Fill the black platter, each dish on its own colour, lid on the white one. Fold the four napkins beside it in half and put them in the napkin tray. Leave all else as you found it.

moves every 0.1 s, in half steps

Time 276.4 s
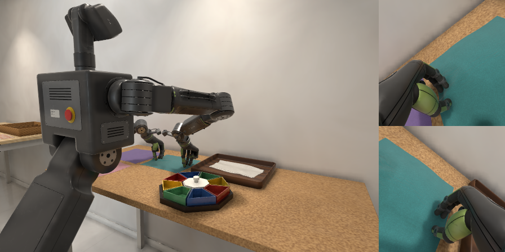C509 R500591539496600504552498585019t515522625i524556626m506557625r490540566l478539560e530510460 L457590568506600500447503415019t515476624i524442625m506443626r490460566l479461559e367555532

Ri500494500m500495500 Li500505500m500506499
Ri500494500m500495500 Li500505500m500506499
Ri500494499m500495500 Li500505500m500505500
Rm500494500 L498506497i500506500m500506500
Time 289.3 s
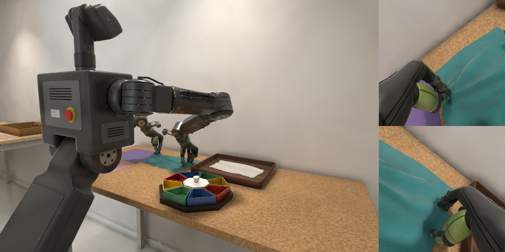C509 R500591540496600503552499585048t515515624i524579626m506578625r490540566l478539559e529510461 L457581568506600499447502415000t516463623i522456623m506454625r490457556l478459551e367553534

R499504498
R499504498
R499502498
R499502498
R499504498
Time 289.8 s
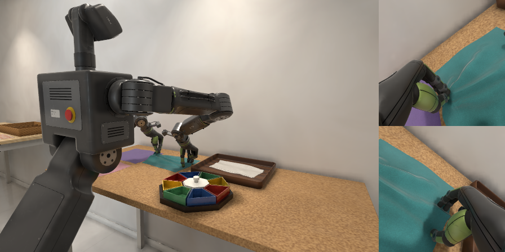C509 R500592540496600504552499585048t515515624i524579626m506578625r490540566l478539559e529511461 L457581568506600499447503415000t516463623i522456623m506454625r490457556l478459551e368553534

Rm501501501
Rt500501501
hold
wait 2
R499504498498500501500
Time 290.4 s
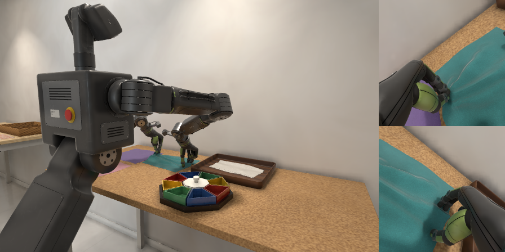C509 R500591540496600503552499585048t515515625i524579626m506578625r490540566l478539559e529511461 L457581568506600499447503415000t516463623i522456623m506454625r490457556l478459551e368553534

Rt500502500i500498499m500499500
Rt500505499i500494499m500495500
Rt500505500
Rt500506500i500495500m500495500
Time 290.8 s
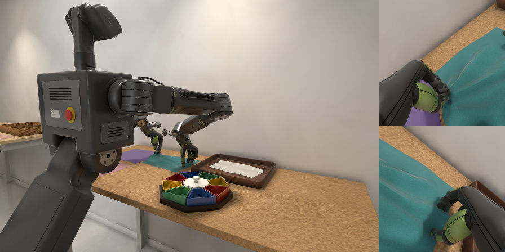C509 R500591541496600503552500585042t515518624i524574625m506576625r490540566l478539559e529510462 L457581568506600499447502415000t516463623i522456623m506454625r490457556l478459551e368553534

Rt500504500i500496500m500495500
Rt500505500i500496500m500495500
Rt500505500i500496500m500495500
Rt500505500i500496501m500495500
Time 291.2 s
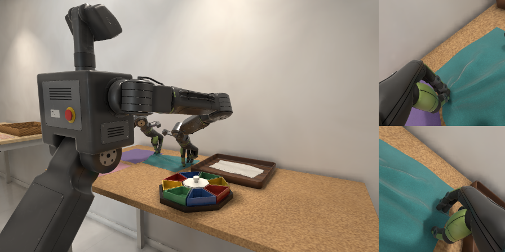C509 R500591541496600503552499585035t515521625i524569625m506573626r490540566l478539559e529510462 L457581568506600499447503415000t516463623i522456623m506454625r490457556l478459551e368553534

Rt500506500i500496501m500499500
Rt500507500i500495500
Rt500507499i500492499
Rt500508499i500492499
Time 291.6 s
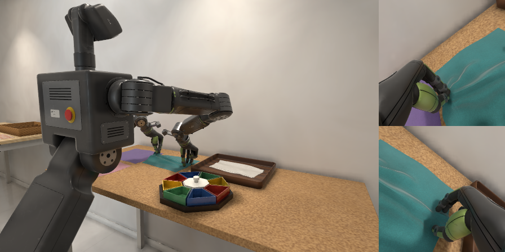C509 R499591541496600503552500585030t514524625i524565626m507573626r490540566l478539559e529510462 L457581568506600499447503415000t516463623i522456623m506454625r490457556l478459551e368553534

Rt501508499i499493499
Ri499499500
Rt501508498i499496499m500495499
Rt502521493i498489496m499488497r500500497l501500498
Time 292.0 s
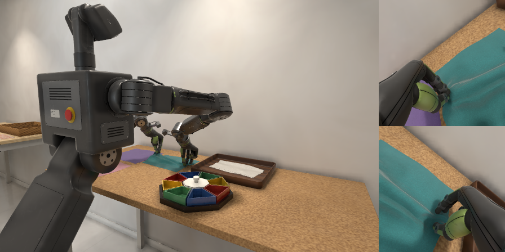C509 R499591541496600503552500585021t515530624i524560626m507573625r490540566l478539559e529510462 L457581568506600499447503415000t516463623i522456623m506454625r490457556l478459551e368553534

Rt504532486i497482493m499482494
Rt503529486i497485493m499485494r500500497l501501497
R500502496i497486494m500490496r500500497
R501502497i497485494r500500497l500500498
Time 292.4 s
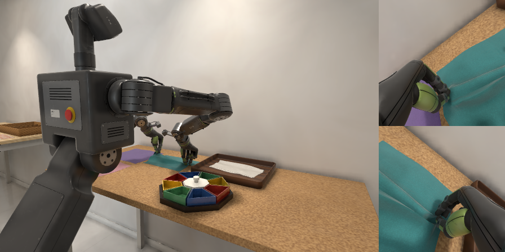C509 R499592541495600503552500585000t515543621i522555624m506558621r490540562l479540556e529511462 L457581568506600499447503415000t516463623i522456623m506454625r490457556l478459551e368553534

Rt504524488i498483494m500493498r500500497l500500498
Ri499482493r500500497l500500498
Rt504526487i498482493m499492497l500501498
Rt504526486i495482492m499491496r500501497l500501498
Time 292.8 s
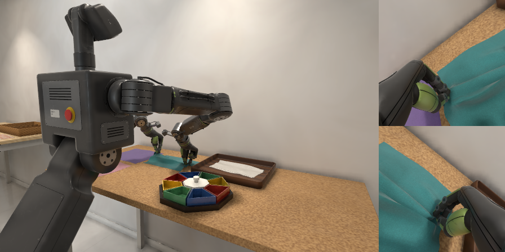C509 R499592541495600503552500585000t515546620i527550624m506557622r490540559l479540553e529511462 L457581568506600499447503415000t516463623i522456623m506454625r490457556l478459551e368553534

Rt504524487i492487494m500490496l500501498
Rt504523488i493487494
Rt505523488i494484493r499501499l500501499
hold
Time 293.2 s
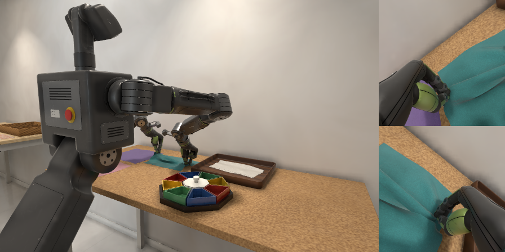C509 R499592541496600503552500585000t514548620i523551625m506557622r490541557l478542551e529511462 L457581568506600499447503415000t517463623i522456624m506454625r490457556l478459551e368553534

Rt505523487i495482492m499489496r499502499
Rt505524487m499489495
hold
R500498496m500489495 L497492499
R501490494t505525486m500488495 L497488499499500498500
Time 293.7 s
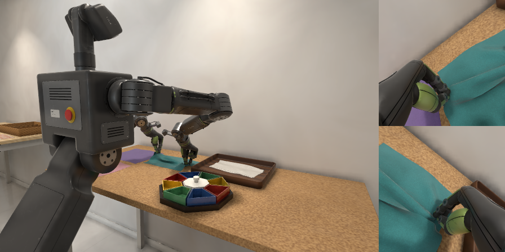C509 R499591541496600503552500585000t515547621i525550625m506557623r490543556l478542551e529510462 L457581568506600499447502415000t517463623i522456624m506454625r490457556l478459551e368553535

R501480494 L498482501
R502472496i493482491 L497478499
R504466495503502501500 L499474498502500499500
R504464495 L499472498
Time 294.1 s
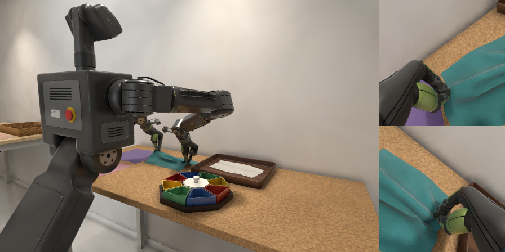C509 R500587540495600503553500585000t515547621i525550625m507557623r490543556l478542551e530508460 L457577568507600499447503415000t517463623i522456624m506454625r490457556l478459551e368552535

R502464496502500499500t504526486i493482492 L497472499
R502464499 L497472499
R501466497m498487494 L497474499
R502466496502500499500t505526485i493481491 L498474501502500499500
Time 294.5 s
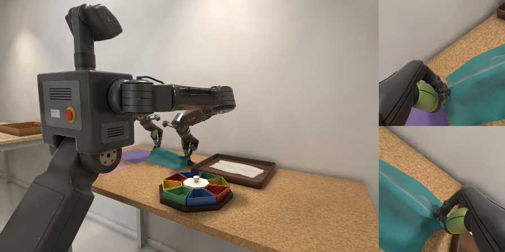C509 R500580540495600504553499585000t515548621i524550626m507557624r490543556l478542551e531504459 L457572568507600499447503415000t517463623i522456624m506454625r490457556l478459551e368550537

R502464496 L498472501
R501464497 L497472499
R501464497t505527485m499486493 L497474499
R501466497502500499500 L497474499
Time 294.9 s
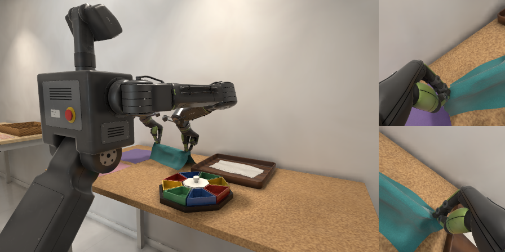C509 R500573540496600505553498585000t515548622i526549625m507557624r490543556l478542551e532500458 L457567568508600500447504415000t517463623i522456624m506454625r490457556l478459551e369548538

R501466497m498486493 L497472499
R501464497t504527484 L499472498
R501464497 L499474498502500499500
R501464497 L497474499
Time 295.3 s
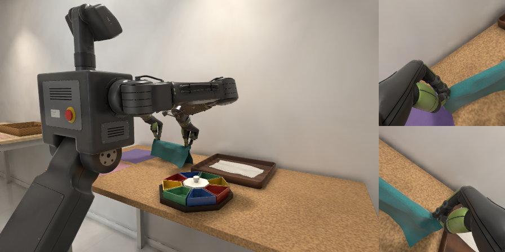C509 R500565540496600506553497585000t515548622i526549625m507557624r490543556l478542551e532496456 L457561568508600500447504415000t517463623i522456624m506454625r490457556l478459551e370546539

R501464497502500499500i492482491 L498472501
R501464497 L498472501
R502470496 L497476499
R502472496501500497500 L497480499
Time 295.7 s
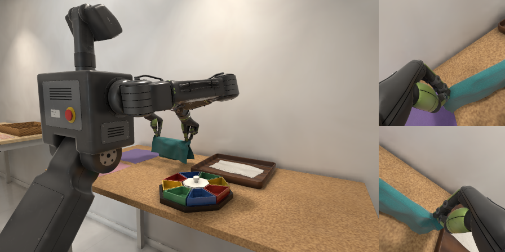C509 R500558540496600507553496585000t515548622i525549625m506557624r490543556l478542551e533493455 L457556568509600500447505415000t517463623i522456624m506454625r490457556l478459551e372544541

R502476499i493481491 L497484499e500488507
R502482499 L496488500
L496492500
hold
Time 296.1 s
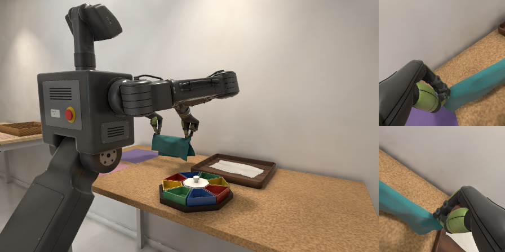C509 R500555540497600507553495585000t514548622i525549625m506557624r490543556l478542551e533491455 L457553568509600500447505415000t517463623i523456624m506454625r490457556l478459551e372543542

hold
hold
hold
hold
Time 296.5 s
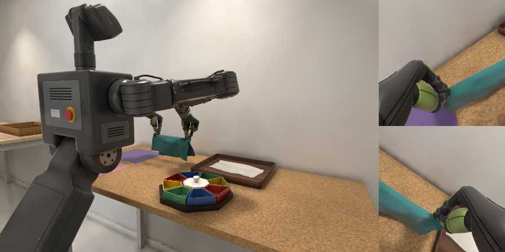C509 R500555540497600507553495585000t514548622i525549625m506557624r490543556l478542551e533491455 L457553568509600500447505415000t517463623i523456624m506454625r490457556l478459551e372543542

hold
hold
hold
hold
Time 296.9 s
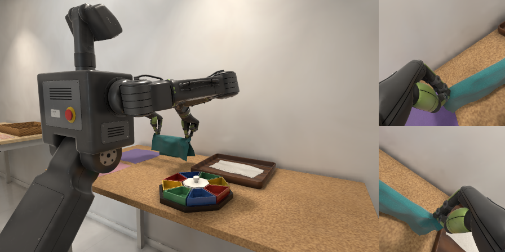C509 R500555540497600507553495585000t514548622i524549625m506557624r490543556l478542551e533491455 L457553568509600500447505415000t517463623i523456624m506454625r490457556l478459551e372543542

hold
hold
hold
hold
hold
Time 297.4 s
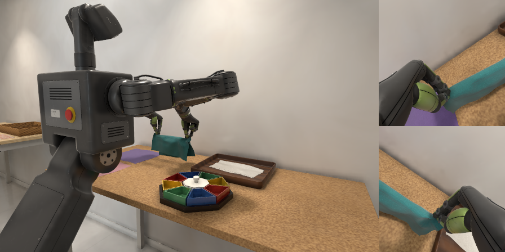C509 R500555540497600507553495585000t514548622i524549625m506557624r490543556l478542551e533491455 L457553568509600500447505415000t517463623i523456624m506454625r490457556l478459551e372543542

hold
R500498496 L497498499
R498494492 L495494496502498499500
R494486487 L491488489
R491480482502500499500 L487482482503500501500
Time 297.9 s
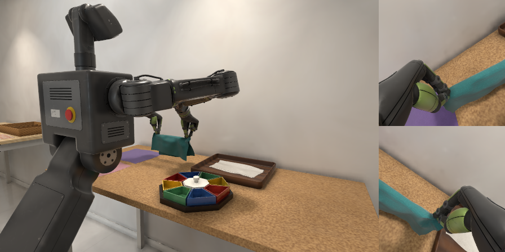C509 R500554540497600507553495585000t514548622i524549625m506557624r490543556l478542551e533490454 L456553568510600500448505415000t517463623i523456624m506454625r490457556l478459551e371543542

R488474477 L484476477503500501500
R486472473501500497500 L483474476
R487472475501500497500 L484474477
R490478480502500499500e501482490 L487480482503498501500
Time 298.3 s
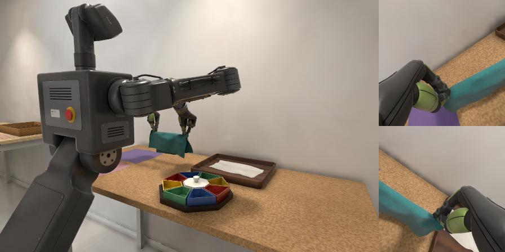C509 R497548535498600509552494585000t514548622i524549625m506557624r490543556l478542551e534487452 L453547562510600502448507415000t517463623i523456624m506454625r490457556l478459551e371542542

R493486485502500499500 L490486487
R496492490 L493494493
hold
hold
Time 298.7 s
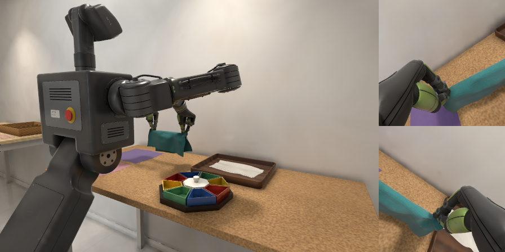C509 R496547533498600509553493585000t514548622i524549625m506557624r490543556l478542551e534485451 L452546561510599503448508415000t517463623i523456624m506454625r490457556l478459551e371542543

hold
hold
L497498499500500500500 B500498500
B500492500
B500482500
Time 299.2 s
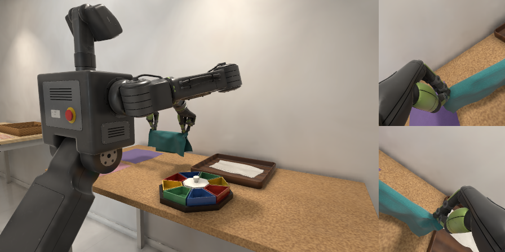C509 R496546533499600509553493585000t514548622i524549625m506557624r490543556l478542551e535485450 L453546560510599503448508415000t517463623i523456624m506454625r490457556l478459551e372542542

B500472500
B500462500
B500455500
B499448500
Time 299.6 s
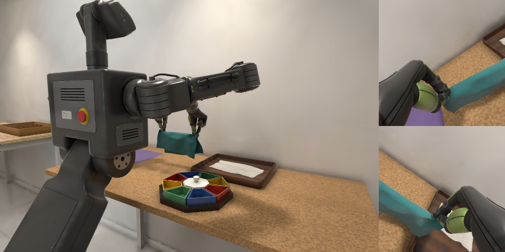C509 R512547523498600509553493585000t514548622i524549625m506557624r490543556l478542551e548485442 L469546551510599503448508415000t517463623i523456624m506454625r490457556l478459551e385542534

B499443500
B500438500
B500437500
B500436499
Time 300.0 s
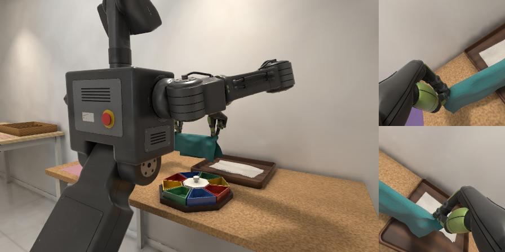C509 R534546509498600509553493585000t514548622i524549625m506557624r490543556l478542551e569485429 L491546536510599503448508415000t517463623i523456624m506454625r490457556l478459551e407542520

B500438499
B500440500
B499444500
B499450500
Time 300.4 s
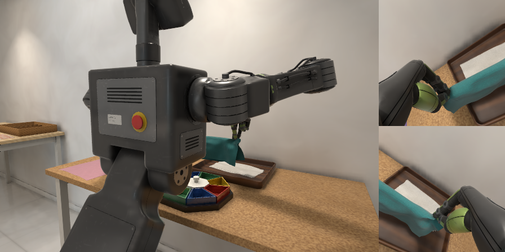C509 R556547495498600509553493585000t514548622i524549625m506557624r490543556l478542551e591485415 L513546523510599503448507415000t517463623i523456624m506454625r490457556l478459551e429542507

B500457500
B500466500
B500475500
B500484500
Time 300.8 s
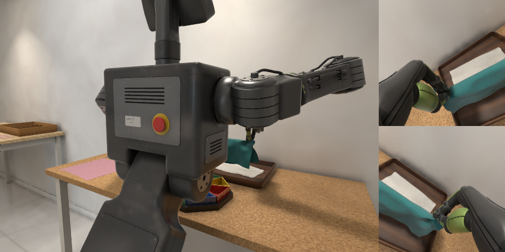C509 R568547488498600509553493585000t514548622i524549625m506557624r490543556l478542551e604485407 L525546516510599503448507415000t517463623i523456624m506454625r490457556l478459551e441542498

hold
hold
hold
hold
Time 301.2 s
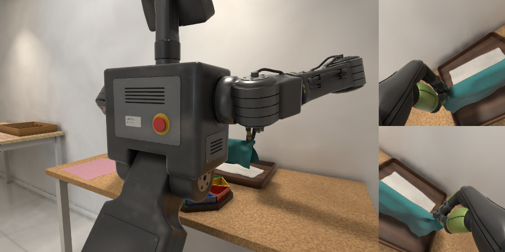C509 R567546488499600509553493585000t514548622i524549625m506557624r490543556l478542551e606485406 L524546516510599503448508415000t517463623i523456624m506454625r490457556l478459551e443542498

hold
R502498496 L502498496
hold
hold
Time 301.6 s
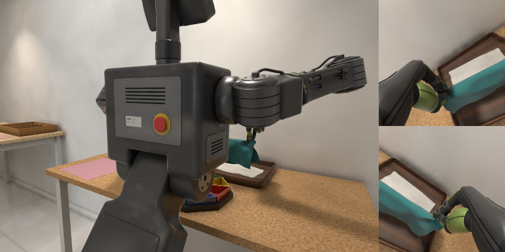C509 R568546488498600509553493585000t514548622i524549625m506557624r490543556l478542551e606485406 L525546515510599503448507415000t517463623i523456624m506454625r490457556l478459551e443542498

hold
hold
hold
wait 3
R499500498 L497500499
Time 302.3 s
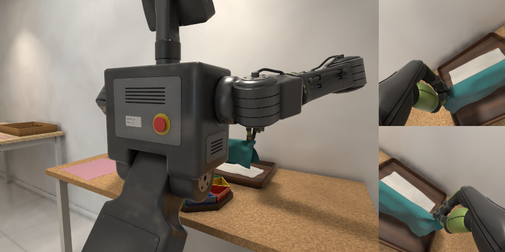C509 R568546488498600509553493585000t514548622i524549625m506557624r490543556l478542551e606485406 L525546515510599503448508415000t517463623i523456624m506454625r490457556l478459551e443542498

R499508498 L496508498
R499516498 L496518498
R499526498 L498526497
R497534499 L498532497500502500500
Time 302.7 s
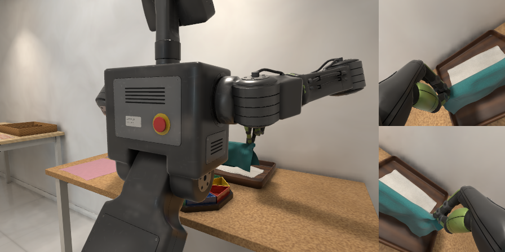C509 R568551488498600509553493585000t514548622i524549625m506557624r490543556l478542551e606487407 L525550515510599503448507415000t517463623i523456624m506454625r490457556l478459551e442543497

R499538503 L499538498
R503538508 L502540503
R508536514 L507538512
R512532519502500499500 L512532519
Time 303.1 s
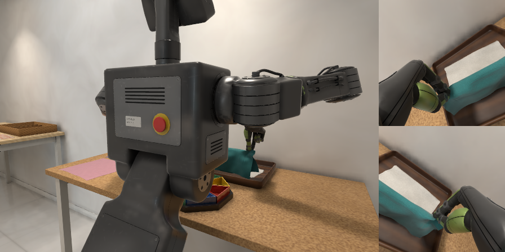C509 R569559490499600509553493585000t514548622i524549625m506557624r490543556l478542551e605492409 L526558517510600502447507415000t517463623i522456624m506454625r490457556l478459551e440547494

R515528524 L515528524
R516524526503500501500 L516524526502500499500
R517522527504500500500 L516524526503500498500
R516524526 L516524526
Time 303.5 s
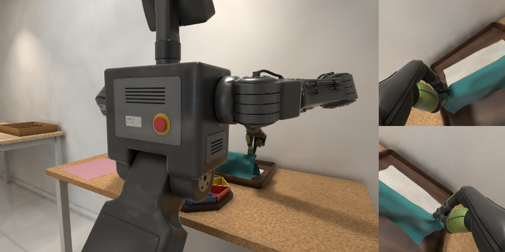C509 R573565496499599511553491585000t514548622i524549625m506557624r490543556l478542551e605496411 L529564523510599503447508415000t517463623i522456624m506454625r490457556l478459551e441548493

R517524527503500498500 L517524527503500498500
R517524527 L517524527
R517524527503500498500 L517524527503500498500
R517522527 L517522527
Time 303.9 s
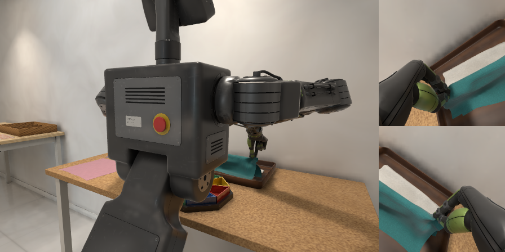C509 R576571503500599512552489585000t514548622i524549625m506557624r490543556l478542551e603500414 L533570529511599505447510416000t517463623i522456624m506454625r490457556l478459551e443549492

R516522526503500498500 L516522526503500498500
R516522526 L516522526
R516524526503500498500 L516524526503500498500
R517522527 L517524527
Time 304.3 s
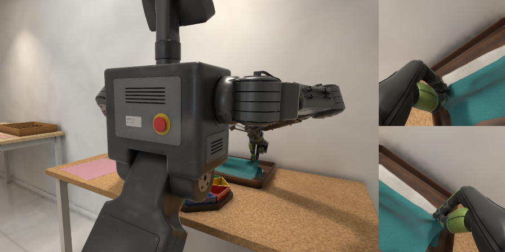C509 R580576509502599514552487584000t514548622i524549625m506557624r490543556l478542551e601504417 L537575535512599507447512416000t517463623i522456624m506454625r490457556l478459551e446550492

R517524527503500498500 L517524527503500498500
R517522527503500498500 L517522527505500497500
R516522526503500498500 L516522526
R516522526503500498500 L516522526503498498500
